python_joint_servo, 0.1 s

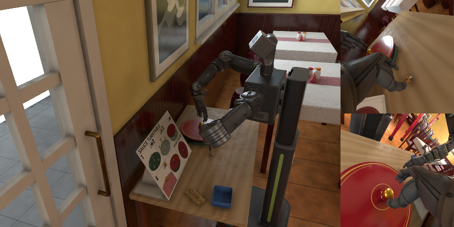R joints 100 19 -121 94 -38 55 88, 406 3 132, 0 0 -100, -74 67 0, 55, tips 12 6 104, 20 74 105, 5 74 105, -8 33 53, -18 32 48. L joints 82 83 -124 140 68 -29 -21, 269 192 63, 0 0 -100, -23 97 0, 24, tips 12 -14 105, 13 -65 105, 5 -37 62, -8 -34 56, -18 -33 50. Torso joints 684. Base. Camera -182 1426 994, 44 -76 -47, -87 -49 -3
right.servo_j([1.750, 0.334, -2.115, 1.637, -0.666, 0.954, 1.542])
right.gripper.move(0.055)
right.move_thumb(0.012, 0.006, 0.104)
right.move_index(0.020, 0.074, 0.105)
right.move_middle(0.005, 0.074, 0.105)
right.move_ring(-0.008, 0.033, 0.053)
right.move_little(-0.018, 0.032, 0.048)
left.servo_j([1.428, 1.445, -2.171, 2.441, 1.188, -0.514, -0.370])
left.gripper.move(0.024)
left.move_thumb(0.012, -0.014, 0.105)
left.move_index(0.013, -0.065, 0.105)
left.move_middle(0.005, -0.037, 0.062)
left.move_ring(-0.008, -0.034, 0.056)
left.move_little(-0.018, -0.033, 0.050)
torso.move(0.684)
base.move(0.000, 0.000, 0.000)

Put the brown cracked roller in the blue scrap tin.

right.servo_j([1.791, 0.297, -2.048, 1.605, -0.665, 1.223, 1.342])
right.gripper.move(0.060)
right.move_thumb(0.012, 0.003, 0.104)
right.move_index(0.020, 0.076, 0.105)
right.move_middle(0.005, 0.076, 0.105)
right.move_ring(-0.008, 0.034, 0.055)
right.move_little(-0.017, 0.033, 0.050)
left.move_little(-0.018, -0.033, 0.049)
